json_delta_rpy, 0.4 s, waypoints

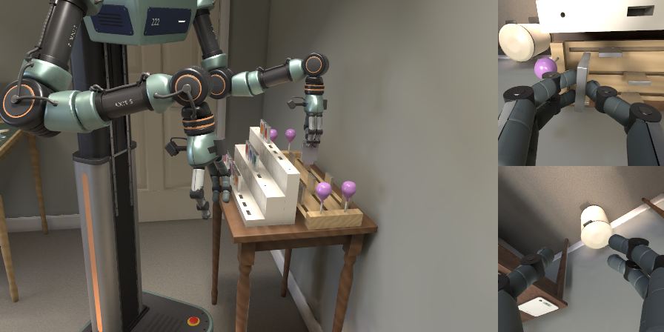R 412 -339 264, 21 0 -98, 0 100 0, 56, tips 0 -37 145, 12 36 146, -12 36 146. L 507 198 253, 7 -11 -99, -45 88 -13, 5, tips 0 12 145, 12 -10 147, -12 -11 146. Base. Camera 692 -994 630, -28 89 -37, 94 33 6

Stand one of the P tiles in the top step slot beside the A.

{"right": {"position": {"x": -0.4, "y": 0.7, "z": 0.5}, "rotation": {"roll": -0.1, "pitch": 0.0, "yaw": 0.0}, "thumb": {"thumb_x": 0.0, "thumb_y": -0.2, "thumb_z": -0.5}, "index": {"index_x": 0.0, "index_y": 0.3, "index_z": -0.2}, "middle": {"middle_x": 0.0, "middle_y": 0.3, "middle_z": -0.2}}, "left": {"position": {"x": -53.9, "y": 58.8, "z": 18.2}, "rotation": {"roll": 0.2, "pitch": 0.4, "yaw": 44.3}, "grip": 0.00, "thumb": {"thumb_x": 0.0, "thumb_y": -10.2, "thumb_z": -4.3}, "index": {"index_x": 0.0, "index_y": 8.5, "index_z": -3.5}, "middle": {"middle_x": 0.0, "middle_y": 7.4, "middle_z": -2.6}}, "base": {"forward": 0.1, "left": -0.1, "turn_left": 0.0}}
